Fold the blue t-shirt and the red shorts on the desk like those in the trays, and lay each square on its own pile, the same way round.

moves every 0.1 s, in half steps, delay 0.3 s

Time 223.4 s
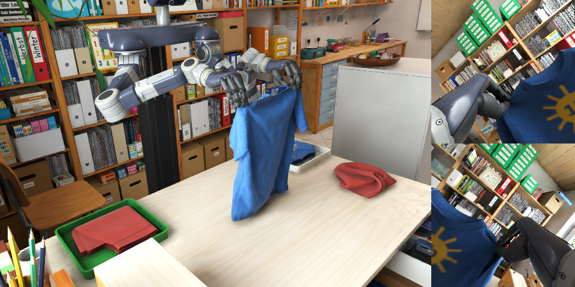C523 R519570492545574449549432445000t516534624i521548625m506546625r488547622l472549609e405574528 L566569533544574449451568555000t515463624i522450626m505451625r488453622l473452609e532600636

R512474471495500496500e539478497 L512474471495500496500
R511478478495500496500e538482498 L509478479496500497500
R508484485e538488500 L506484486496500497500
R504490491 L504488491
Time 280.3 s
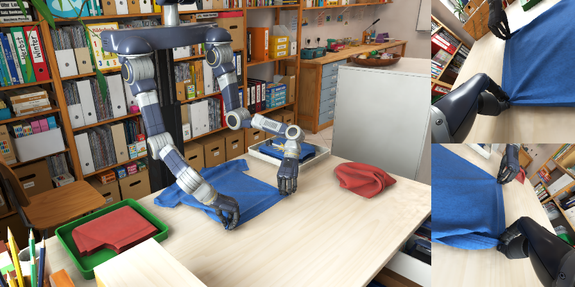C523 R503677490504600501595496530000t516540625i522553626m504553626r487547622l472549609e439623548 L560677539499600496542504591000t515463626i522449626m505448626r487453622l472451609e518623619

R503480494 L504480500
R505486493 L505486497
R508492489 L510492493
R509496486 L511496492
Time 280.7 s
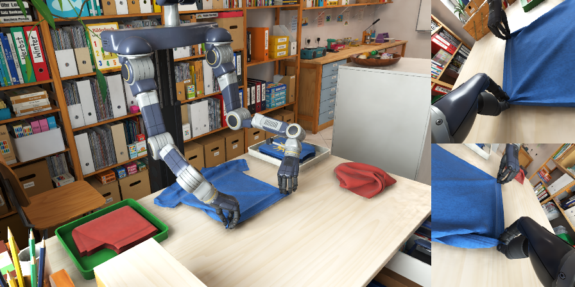C523 R503675489503600501595497530000t516540625i522553626m504553626r487547622l472549609e439623547 L561675538499600497542503591000t515463626i522449626m505448626r487453622l472451609e518623619

R512498484 L512498489
R514498483 L513496486
R514498483 L515498485
R516498483 L517498484
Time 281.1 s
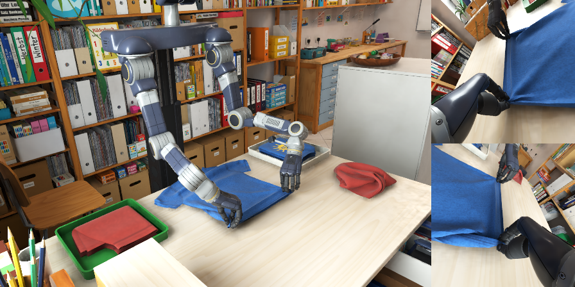C523 R505673486503600501595497530000t516540625i522553626m504553626r487547622l472549609e441622544 L563673537499600497542503591000t515463626i522449626m505448626r487453622l472451609e520621617

R516498483 L517498484
R516498483 L517498484
R514498483 L516498483
R512498484 L516494483
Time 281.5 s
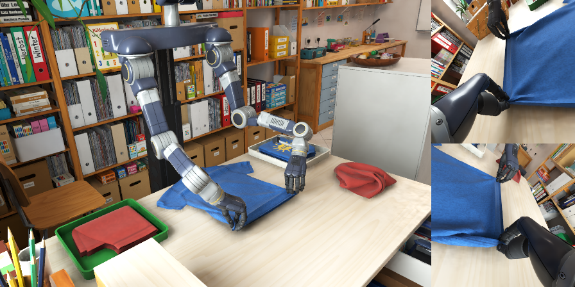C523 R509672481503600501595497530000t516540625i522553626m504553626r487547622l472549609e444619540 L567672533499600497542503591000t515462626i522449626m505448626r487453622l472451609e524619613

R514498483 L516494483497500499500
R515498481497500499500 L517490482495500496500
R515494481496500497500 L520486482
R512488480494502497500 L520482482494500494500
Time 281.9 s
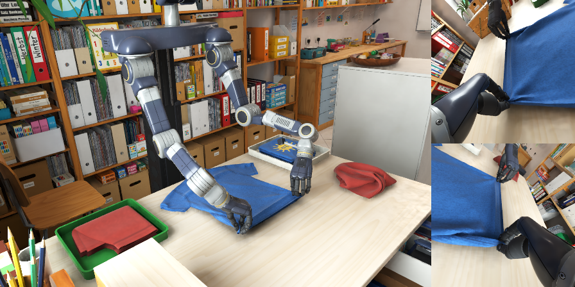C523 R512672477503600501595497530000t516540625i522553626m504553626r487547622l472549609e448615535 L571672529498600497542503591000t515462626i522449626m505448626r487453622l472451609e529615609

R508484482 L517478484
R505482484 L514474488
R504478486
L511468492
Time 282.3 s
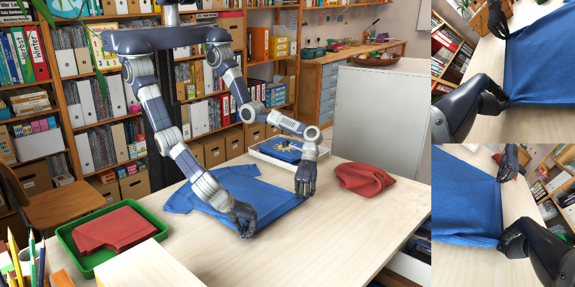C523 R516674473503600502595497530000t516540625i522553626m504553626r487547622l472549609e450611530 L574673525498600498542503591000t515462626i522449626m505448626r487453622l472451609e533610605

hold
hold
hold
hold
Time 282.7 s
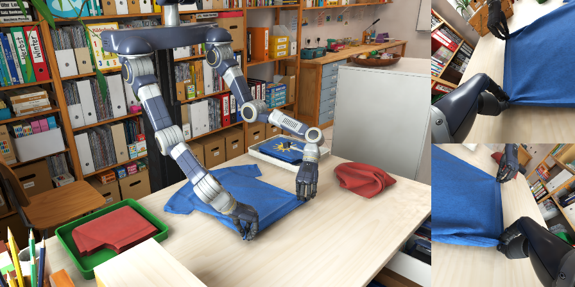C523 R517675472502600503595497530000t516540625i522553626m504553626r487547622l472549609e451609528 L575675524497600498542503591000t515462626i522449626m505448626r487453622l472451609e534609603

R501472486 L512464493
R500470484490502494500 L515460490
R502466483 L517456489491498491500
R503468485 L515458490
R501472486
hold
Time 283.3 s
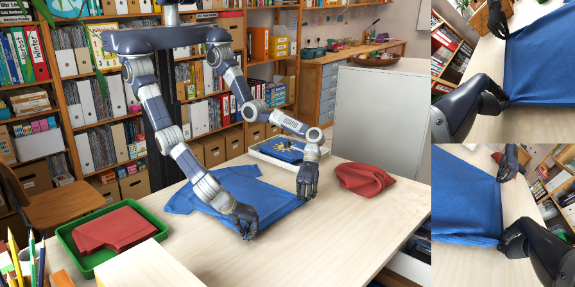C523 R517674472503600502595497530000t516540625i522553626m504553626r487547622l472549609e451609528 L575674523497600498542503591000t515462626i522449626m505448626r487453622l472451609e534608603

hold
hold
R502470490
R503466494
R507464496494500497500 L510466493
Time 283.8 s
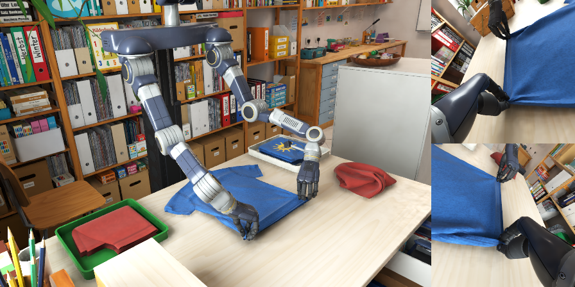C523 R517674471503600502595497530000t516540625i522553626m504553626r487547622l472549609e451609528 L576673523497600498541503591000t515462626i522449626m505448626r487453622l472451609e535608603

R508464498494498497500
R509460500492498498500 L510468493
R511458503 L508468494
R514460506492498498500 L508468494
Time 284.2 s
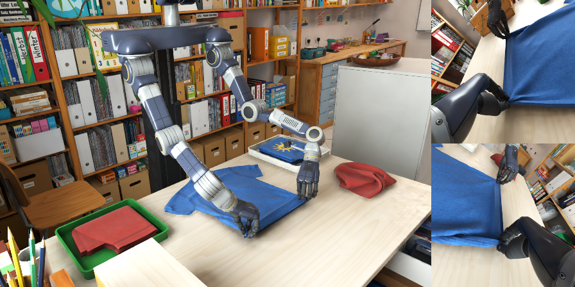C523 R518672472502600502595497531000t516540625i522553626m504553626r487547622l472549609e451609528 L575673523497600498541503591000t515462626i522449626m505448626r487453622l472451609e534608603

R515462508493498499500 L508468494
R515464508495498498500m501490495
R516466509495496498500 L507468492
R519466510493496499500
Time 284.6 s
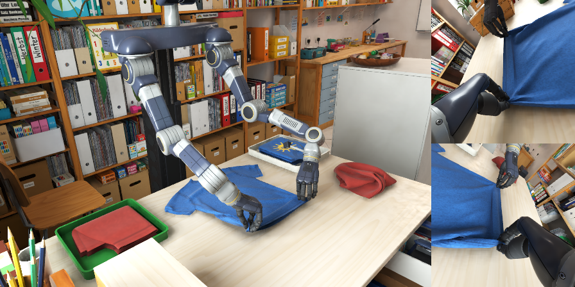C523 R520668475501600501594499533000t516540625i522553626m504553626r487547622l472549609e452610530 L575674523497600498541503591000t515462626i522449626m505448626r487453622l472451609e534608603

R520466512493496499500 L508470494
R521468514493496499500
R520472512493496499500 L508468494
R520474512493496499500 L510468493
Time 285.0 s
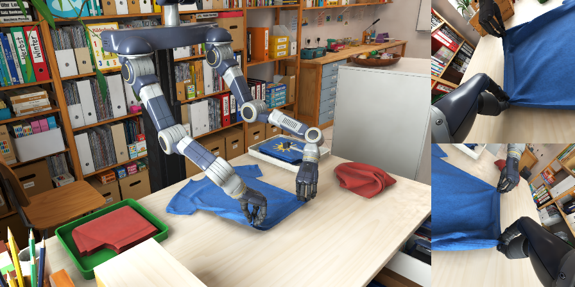C523 R524664478499600500593501537000t516540625i522553626m505553626r487547622l472549609e454610531 L575674523497600498541503591000t515462626i522449626m505448626r487453622l472451609e534609603

R520478512
R522482511495498498500
R523484513493496499500
R524486512493496499500
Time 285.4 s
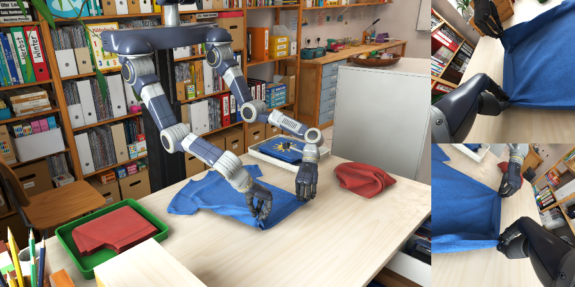C523 R528662482496600499592504540000t516540625i522553626m505553626r487547622l472549609e456609532 L574675523497600498542503591000t515462626i522449626m505448626r487453622l472451609e534609603

R524488510493498499500
R524486510492498498500
R521484509491498496500
R519486506491498496500 L510466493491500491500
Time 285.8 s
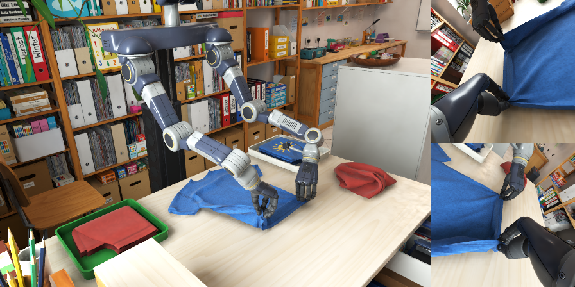C523 R532664486493600498590507543000t516540625i522553626m505553626r487547622l472549609e459607532 L574675523497600498541503591000t515462626i522449626m505448626r487453622l472451609e534609603

R519486501
R520486499492500493500
R519486497491500491500 L511466492
R516484496
